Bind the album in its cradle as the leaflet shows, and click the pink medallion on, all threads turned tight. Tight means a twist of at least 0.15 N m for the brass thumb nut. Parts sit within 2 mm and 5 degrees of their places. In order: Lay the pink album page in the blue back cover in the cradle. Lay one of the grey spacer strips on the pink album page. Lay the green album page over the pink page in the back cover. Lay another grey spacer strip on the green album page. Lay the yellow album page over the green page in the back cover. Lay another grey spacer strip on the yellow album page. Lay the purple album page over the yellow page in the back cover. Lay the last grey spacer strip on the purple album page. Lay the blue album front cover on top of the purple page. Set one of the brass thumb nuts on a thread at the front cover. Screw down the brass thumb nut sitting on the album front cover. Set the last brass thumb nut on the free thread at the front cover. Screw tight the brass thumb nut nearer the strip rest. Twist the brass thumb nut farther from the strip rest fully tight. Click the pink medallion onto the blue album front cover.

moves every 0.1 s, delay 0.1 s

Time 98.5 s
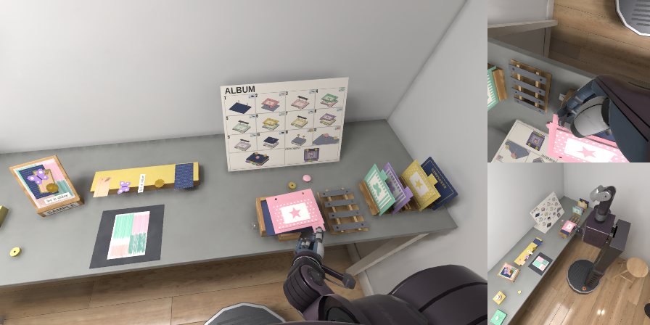C554 R548654304541509591503599489000t512536603i519544605m505544605r492535547l482535542e564616215

R496506500499502500500
hold
hold
R499499500
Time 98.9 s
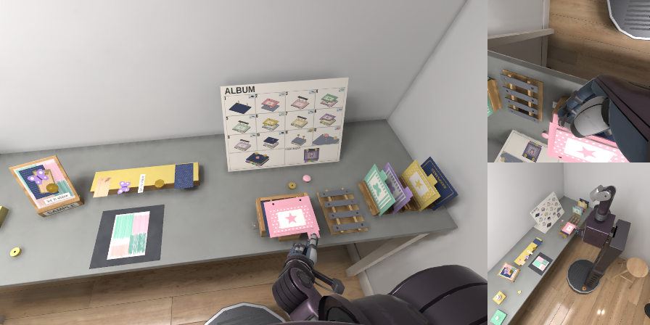C554 R546657302544511589502599486000t512536603i519544605m505544605r492535547l482535542e559617214

R499499504498500502500
R499498510496501505500
R498500514495501506500
R498503513496500505500
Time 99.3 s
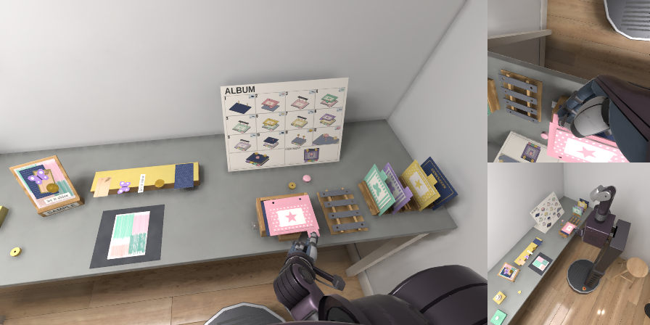C554 R546657304544515588499599484000t512536603i519544605m505544605r492535547l482535542e560618216

R498504509t506534477r500501500
hold
R499501501
hold
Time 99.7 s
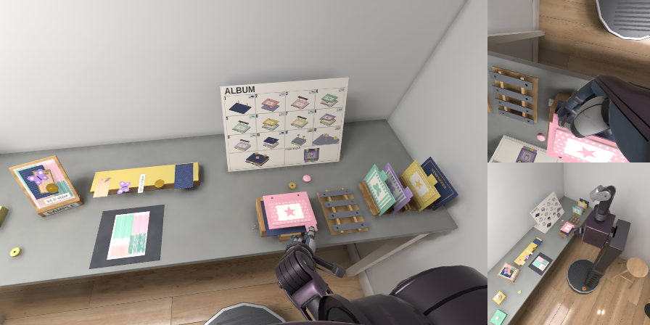C554 R546658307544520588494598480000t513536603i519544605m505544605r492536547l482535542e559620220

R499500500
hold
hold
R499501501
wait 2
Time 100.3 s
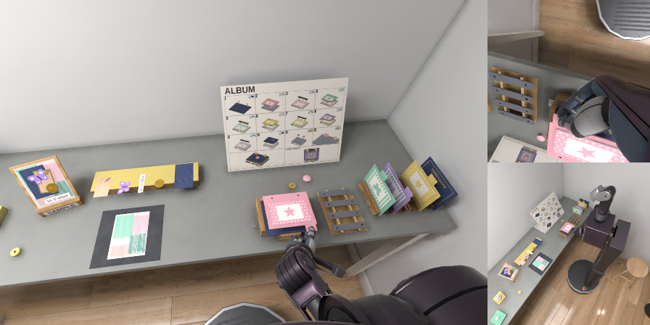C554 R546658308544520588494598480000t513536603i519544605m505544605r492536547l482535542e560620220

hold
R498502500
R498505500
R499506500
R499505500
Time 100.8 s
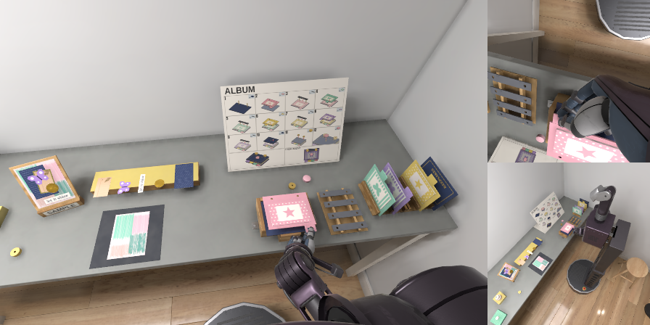C554 R546660308544520588494598480000t513536603i519544605m505544605r492536547l482535542e559620220

R498504500
R498503500
R499502500
R500502500
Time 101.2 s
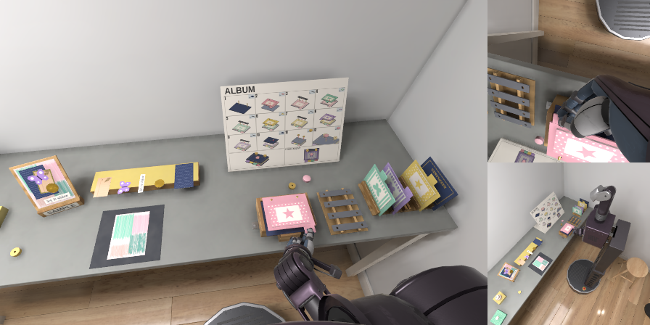C554 R545661308544520588494598480000t513536603i519544605m505544605r492536547l482535542e559620220

hold
R500502501
R499502501
R498502501
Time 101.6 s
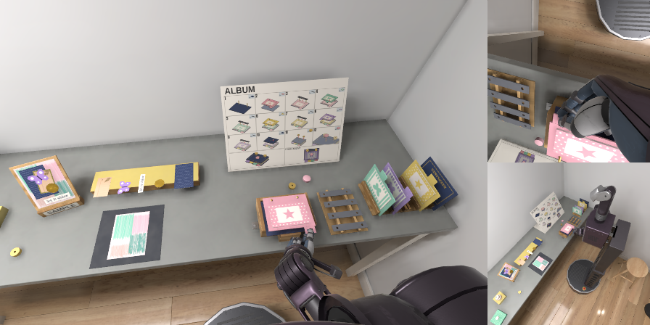C554 R546662308544520588494598480000t513536603i519544605m505544605r492536547l482535542e559620220

hold
hold
R499500500
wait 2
R499507500501500500500
R499513499502500500500
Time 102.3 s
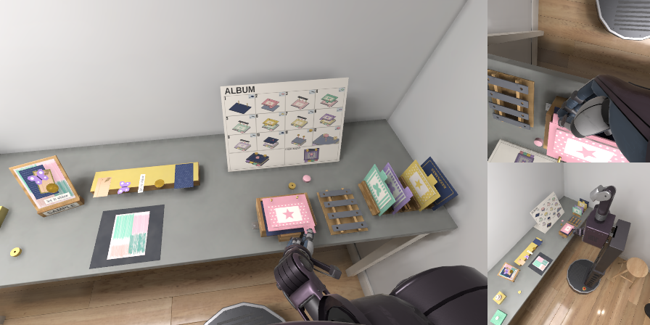C554 R546663308544520588494598480000t513536603i519544605m505544605r492536547l482535542e559620220

R499515499503500500500
R499513499503500500500t504527485i496484491m498483489
R499509500t501510496i499494498m499494497
Rt500499500i500501500m500501500
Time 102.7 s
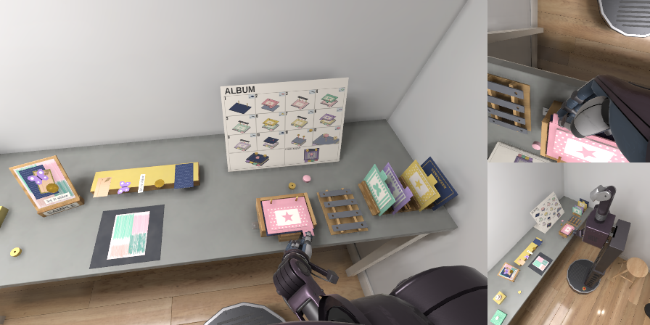C554 R546668307544517588494599484000t513536603i520544605m505544605r492536547l482535542e557620220

R499501501t500497500i500503500m500503500
R499501499t500496500i500505500m500505500
R500502493t500493500i500507499m500508499r500498502l500499503
R502502486i500506500m500506500r500497503e507494490
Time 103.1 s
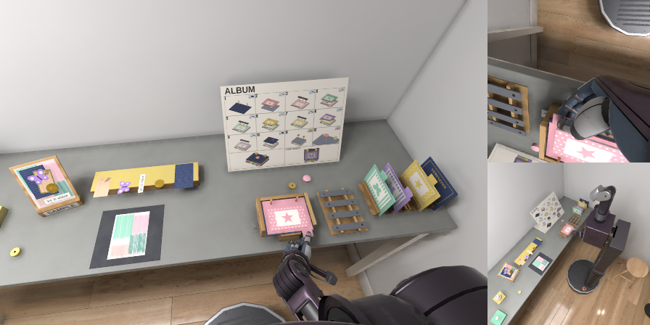C554 R546669307544516588494599484002t512532604i520547605m505547605r492536547l482535542e557620219

R511501484501495496500t500497501i500503500m500503500r500498506l501498505
R521499486501489492500l500499502
R531497494501484487500r500500503
R537494502501480484500t500494500i500506500m500506500r500500502l500500501
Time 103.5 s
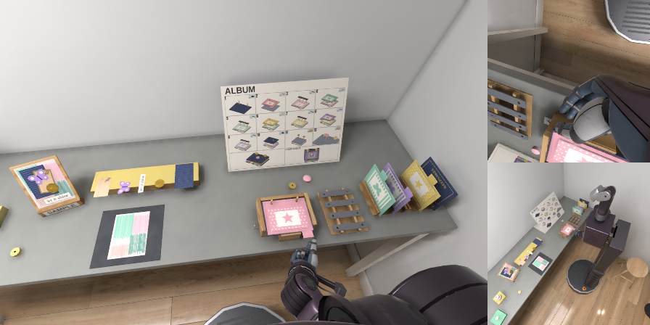C554 R550670301538514592501599485013t512527604i520552605m505552605r492534552l482533547e564616215

R540493506502478483500t500492500i500507500m500507500r500500502
R541492508502477482500t500493500
R540492509501478483500i500503500l501500503
R540491511501478482500r500500501e540470515
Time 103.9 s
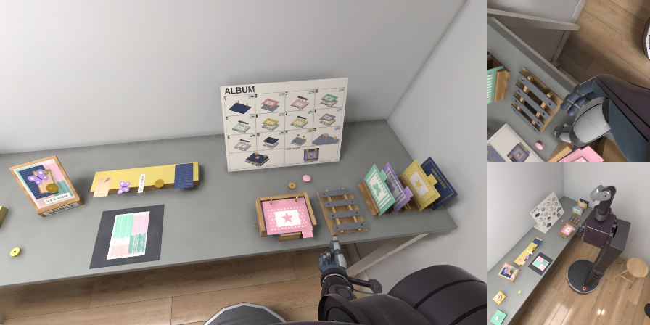C554 R566667303511506599528596492025t512521605i520558605m505558605r492534555l482533548e582606216

R540491511502478482500l500500501
R541491512502478482500l500500501
R539491512502478483500
R537491512502478482500
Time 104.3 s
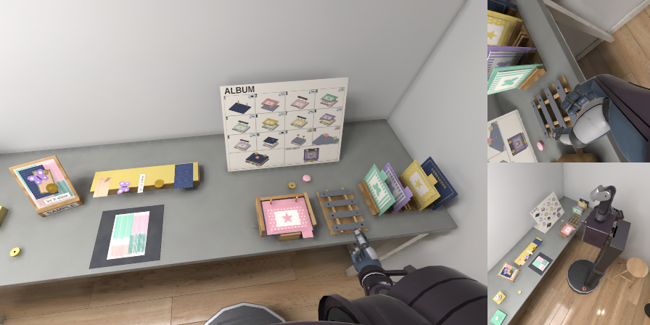C554 R582663307480505598551586506027t512519605i520559605m505559605r492534555l482533550e596594222

R534493510501479482500e518480518
R532493510501479481500
R528494511502479481500
R525495511503479480500
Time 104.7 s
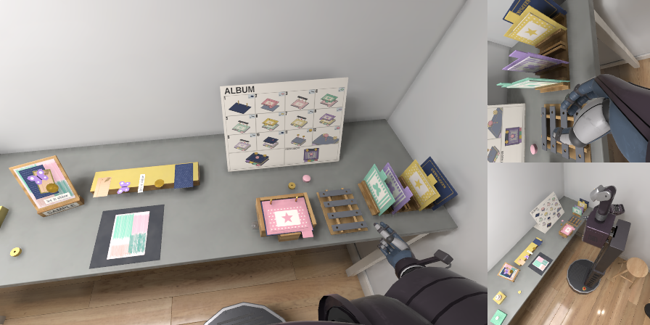C554 R597660312450514585568567530027t512519605i520559605m505559605r492534555l482533551e605583233

R520496509503480480500
R515497507503480480500
R510499506502481480500
R506500506503481479500
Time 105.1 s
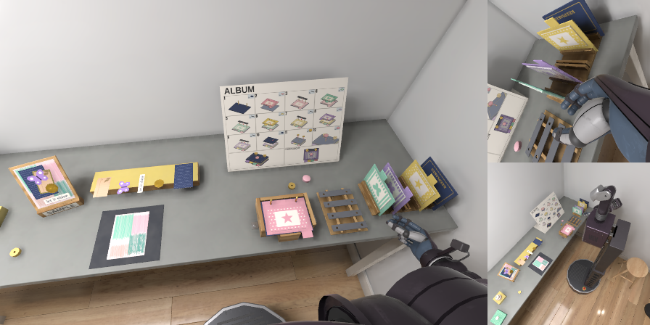C554 R605659314432527568572545553027t512519605i520559605m505559605r492534556l482533551e608579243

R501502505503482478500
R496504503504483478500
R489506500504484477500
R483508499505484477500
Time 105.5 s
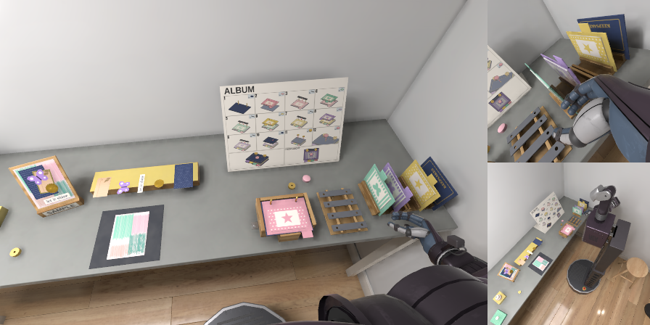C554 R606661315428545554567523570027t512519605i520559605m505559605r492534556l482533551e608580245

R477511497505485477500
R472512496506485477500
R470511496506485477500
R471510497505485476500
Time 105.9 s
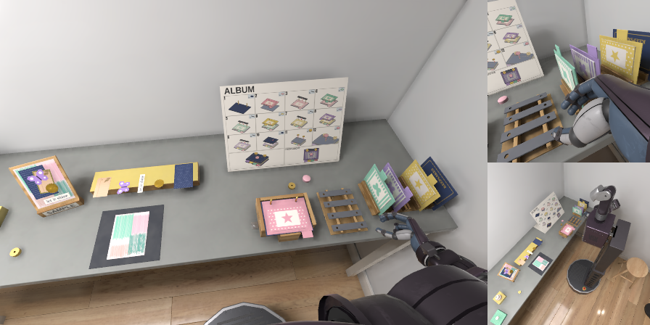C554 R598666314436564542553497585027t512519605i520559605m505559605r492534556l482533551e606584241

R472509498503485476500
R474507499502485476500
R477504502500485476500
R480501504497485476500
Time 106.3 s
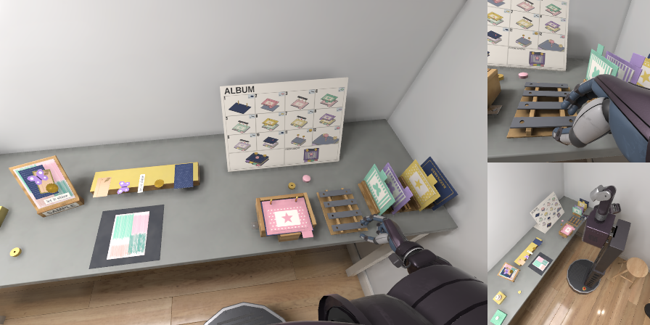C554 R587670313453582534529478593027t512519605i520559605m505559605r492534556l482533551e602589235

R485496507493486476500
R490492509490487477500
R494490512488488478500
R497491513488489479500
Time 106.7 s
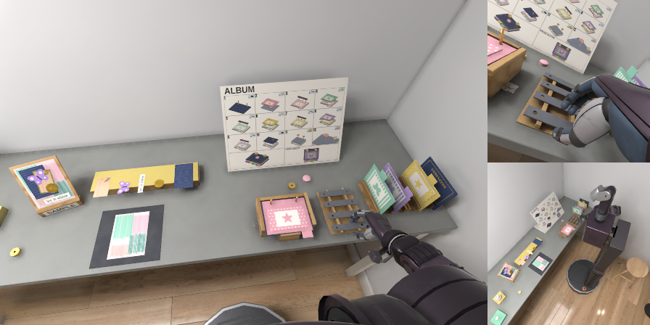C554 R582670315478596519503481598027t512519605i520559605m505559605r492534556l482533551e601592232

R499500509491493484500
R499509504495497491500
R498509501498499497500
hold
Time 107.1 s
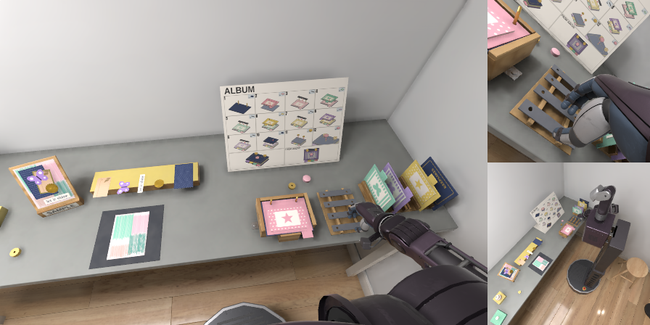C554 R582670318499600505489495599027t512519605i520559605m505559605r492534556l482533551e602592238

hold
hold
R500508499
R500515499
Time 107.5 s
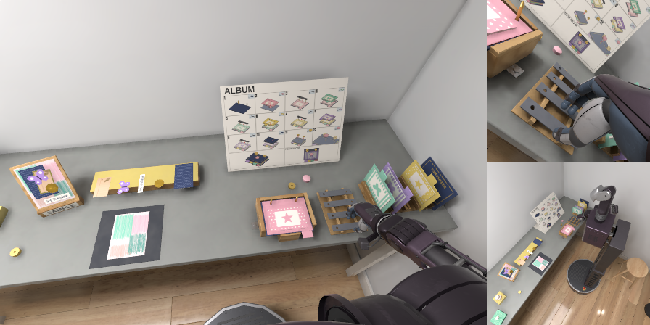C554 R582671318500600504489496599027t512519605i520559605m505559605r492534556l482533551e601592239

R499515499
R499512500
R499507500
hold
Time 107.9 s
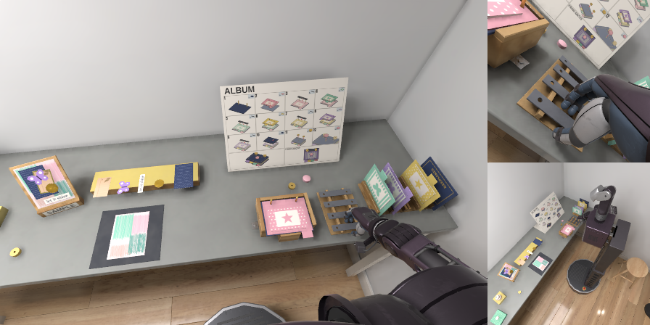C554 R582677318499600504489496599027t512519605i520559605m505559605r492534556l482533551e599596240

hold
Rt500506500i500496500m500495500
hold
Rt500506500i500496500m500495500
Rt500504500i500495500m500496500
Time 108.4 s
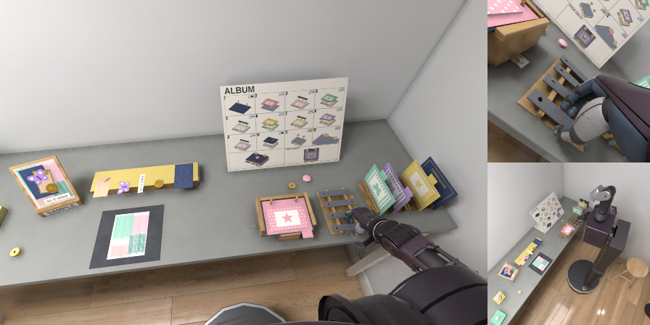C554 R582677318499600504489496599019t512524605i520556605m505555605r492534556l482533551e599596240

Rt501504499i500499500m500498499l500500499
Rt501506498i499499500m500498499r500500498l500500498
Rt501507498i499499499
Rt500508498i499496499m500495499r500500497l501500498
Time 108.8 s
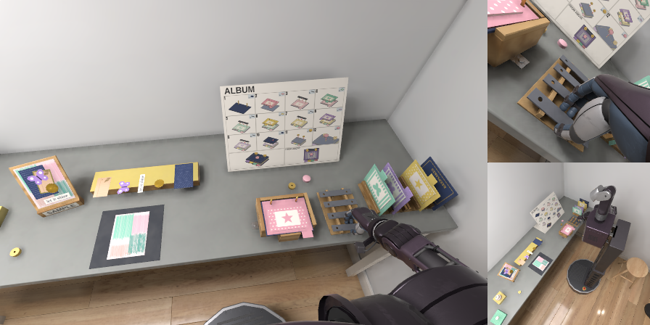C554 R582677318499600504489496599017t513525605i520555606m505554605r492534555l482533549e599596240

R499499500i500495499l501500498
R499492500r500500498
R499484501
R496477503r500500498l500500498
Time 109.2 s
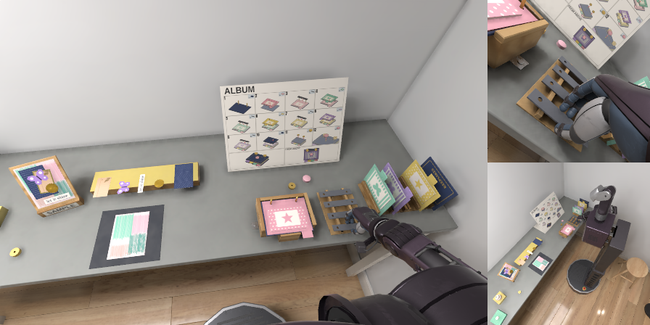C554 R582674318499600504489496599013t513527604i520552605m505553606r492534552l483533547e600594239

R492473505
R484468510
R475465515
R464470518t500504499m500495498r499501499l500501499
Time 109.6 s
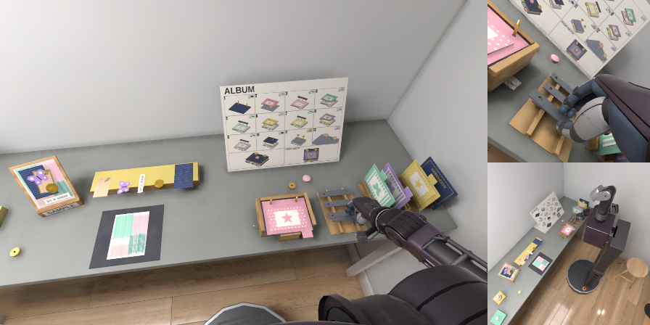C554 R578663321500600504489496599011t513529604i520551605m505553606r492533550l482533546e602591239

R456478519
R451488518
R449496516
R448500514
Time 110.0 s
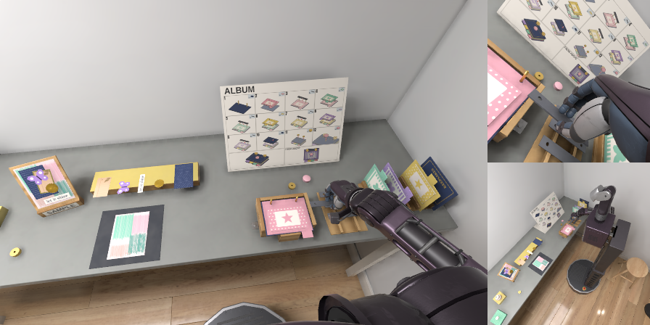C554 R560655328500600504489496599011t513528604i520550605m506553606r491534550l482534545e598598245

R448501514
R449501514
R454501512
R465501509
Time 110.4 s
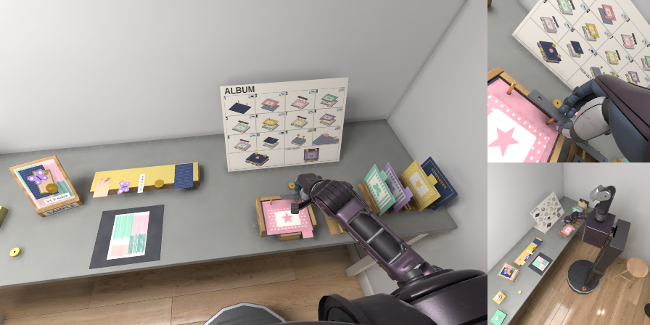C554 R540656334500600504489496599011t513528604i520550605m506553606r491534550l482534545e584611253

R476501506
R488500503
hold
hold
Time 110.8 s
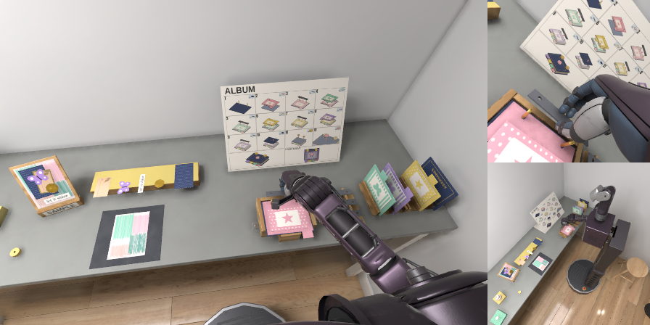C554 R531656336500600504489496599011t513528604i520550605m506553606r491534550l482534545e575616258

hold
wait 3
R500500499
hold
hold
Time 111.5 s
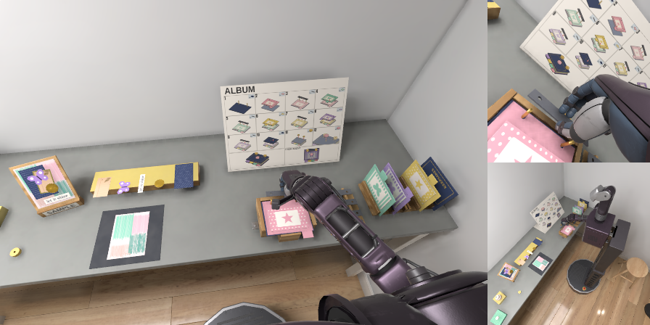C554 R532656336499600504489496599011t513528604i520550605m506553606r491534550l482534545e576616257

Rt500503499m500494497r500501500
R499501499
R499503497501500501500
R500505494
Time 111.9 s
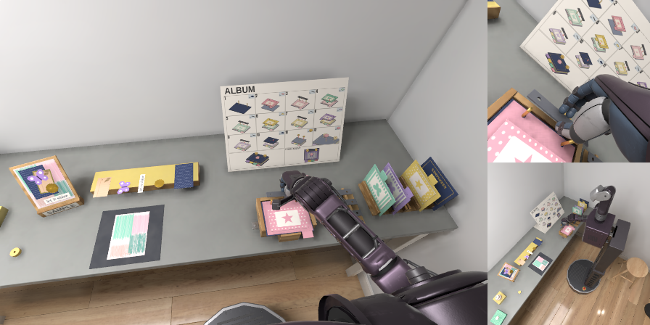C554 R532657336499600505489495599012t513527604i520550605m506553606r491535550l482534545e576616256

R500505494
R500504495500501501500
hold
R499500499500500500500
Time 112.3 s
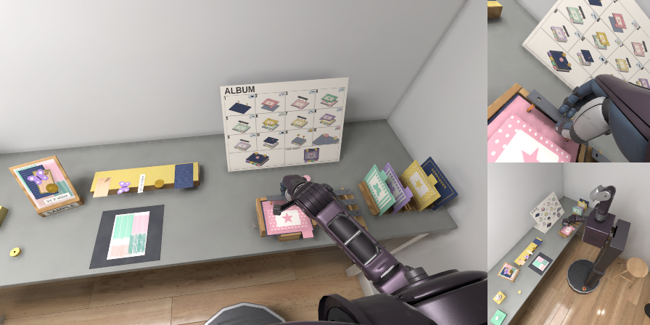C554 R532658334498600505490495599012t513527604i520550605m506553605r491535550l482534545e576616255

hold
hold
R499500499504499501500
R499500498509498501500
R500500497512497502500
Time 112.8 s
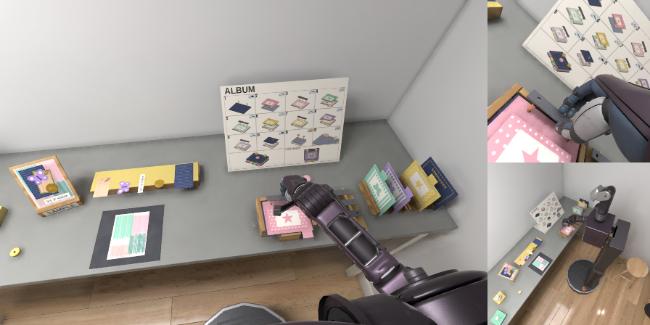C554 R532658334497600507489493599012t513527604i520550605m506553605r491535550l482534545e576616253

R500500497512497502500
R500500497512498502500
R499500498510498501500
R499500498506499501500
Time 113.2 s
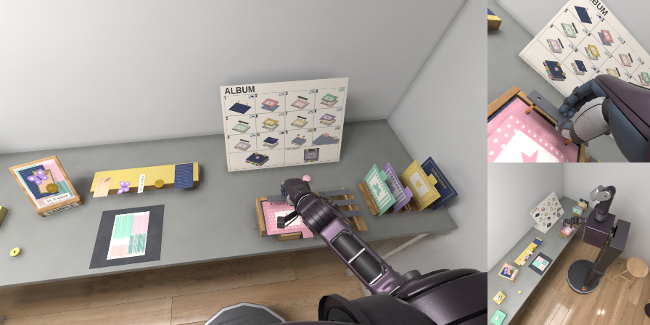C554 R532658333494597523486476596012t513527604i520550605m506553605r491535550l482534545e577617246

hold
R499500500501500500500
hold
hold
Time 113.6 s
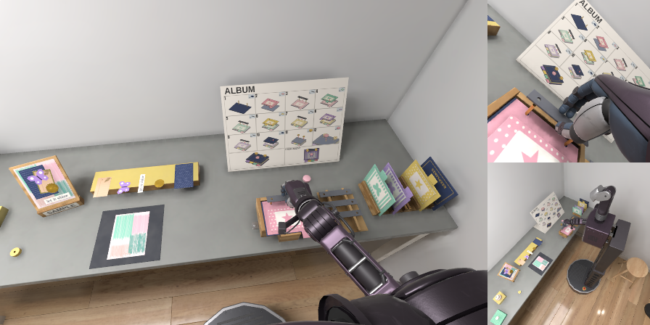C554 R532658333493596529485470594012t513527604i520550605m506553605r491535550l482534545e576617243

R499503501
R499506501
R499506501
R499504500
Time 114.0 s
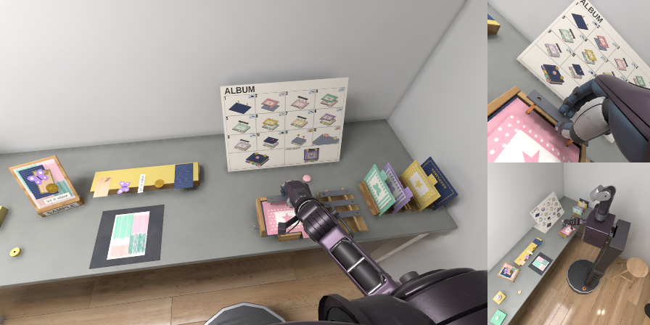C554 R532659333493595529485470594012t513527604i520550605m506553605r491535550l482534545e575617243

hold
R500501499
R500502500
hold
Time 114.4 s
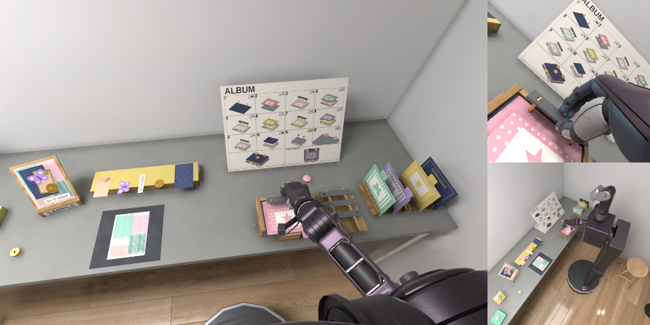C554 R532661333493595529485470594012t513527604i520550605m506553605r491535550l482534545e575617243

R498502501
R498502501
R499505500
R499507499
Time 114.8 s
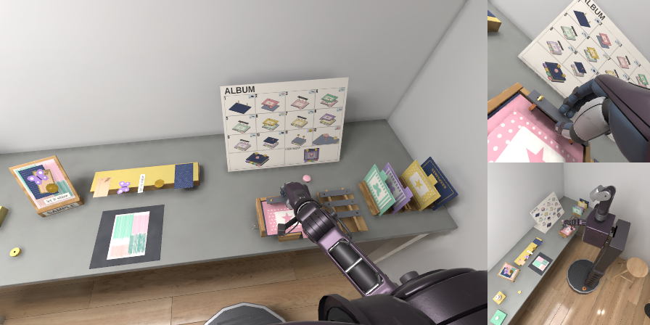C554 R532662334493595529485470594012t513527604i520550605m506553605r491535550l482534545e575618243

R499509499
R499509500
hold
hold
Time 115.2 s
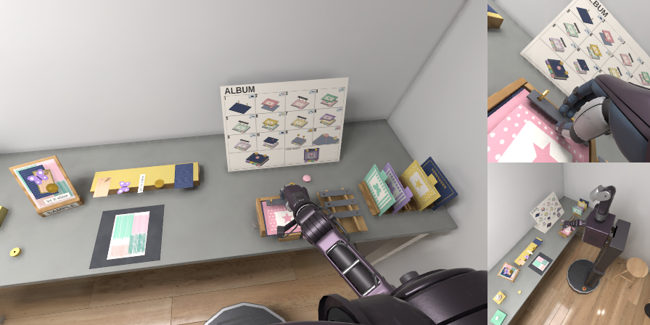C554 R532665333493595529485470594012t513527604i520550605m506553605r491535550l482534545e573618242

hold
Rt500502500m500497499
Rt500501500m500500501
Rt500498500i500502500m500502500
Rt500495500i500505500m500504500
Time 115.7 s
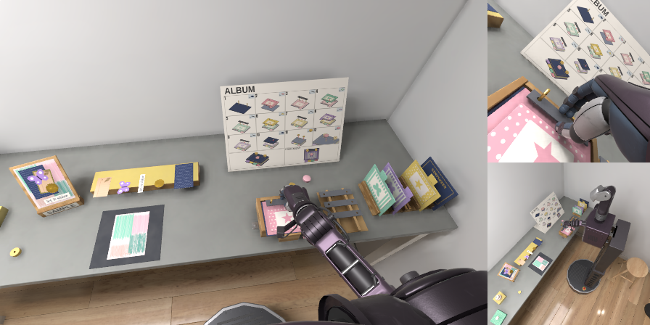C554 R532665334493595529485470594012t513527604i520550605m506553606r491535550l482534545e573619242

Rt500494500i500505500m500505499
Ri500504500
Rt500495500
Rt500494500m500501500
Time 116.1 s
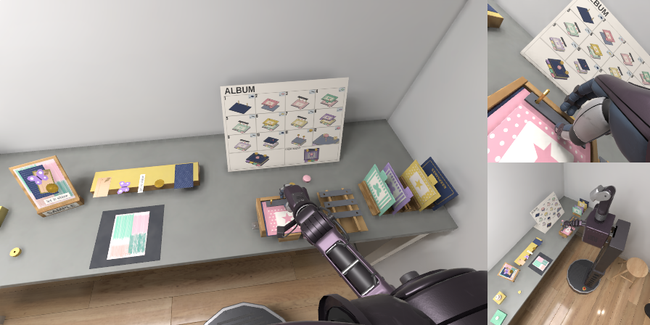C554 R532665334493595529485470594018t513525604i520555605m506558605r491535550l482534545e573619242

Rt500494501
Rt500493501
R499497499
R500489499500501500500t500492501
R507483498502506501500t500493501e503498492
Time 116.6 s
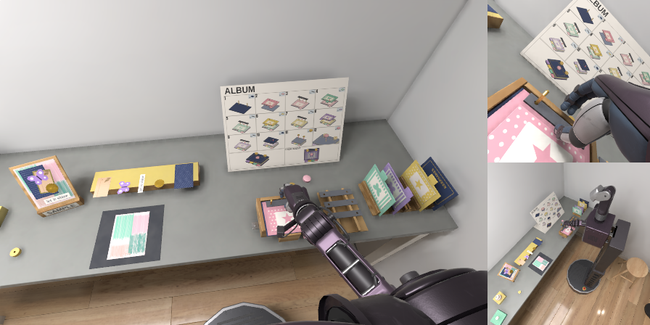C554 R532664333493596529485470594023t513522604i520556605m506558605r491535550l482534545e573618242

R519481496506515503500t500499501i500501500m500501500r500500502l500500501
R528483493509522505500t500504501i500498501m499496500r500499506l500499505
R532487491510525505500t500505500i500498501
R535489493509526505500t500503500i500501501m499499500
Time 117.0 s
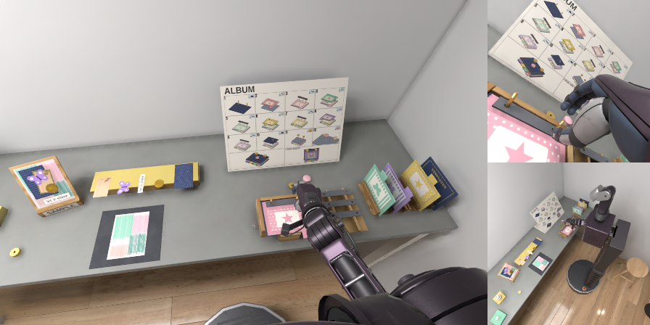C554 R541657332496592538508462592024t513519605i520556605m506557605r492534553l482533548e570619234

R538490497508526507500t500507498i500498499m500497499r500500499l501500500e472505480
R541489502507526509500t500503500i500499500m500499500r500500501l500500501e488502494
R543489506505526510500t500504499i500497499m500497499r500500499l501500500e499502505
R545488510503526511500t500503499i500497499r500500498l500500498e503503513
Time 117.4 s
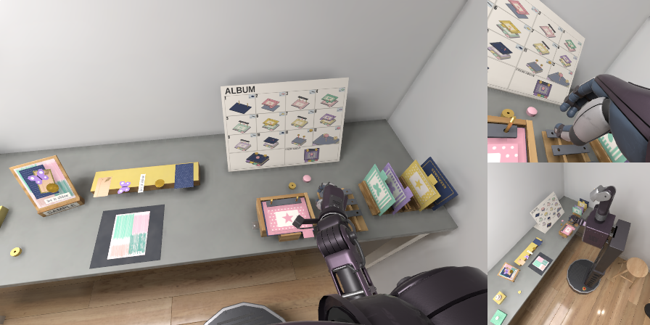C554 R558652331502588548544456578017t513525604i520554605m505554605r492534555l482533550e560621225

R545486513502526512500t500499500i500501500m500501500r500500501l500500501e502504520
R545486515501525514500r500500501l500500501
R546486517500524515500
R547486518499523515500
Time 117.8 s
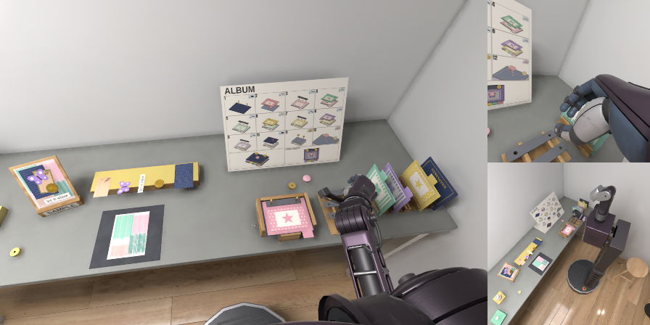C554 R577647336503587549577467555017t513525604i520554605m505555605r492534555l482533550e561623232

R549486519499523515500
R547488518499523515500e509497543
R545489518499522515500
R537494514500518512500
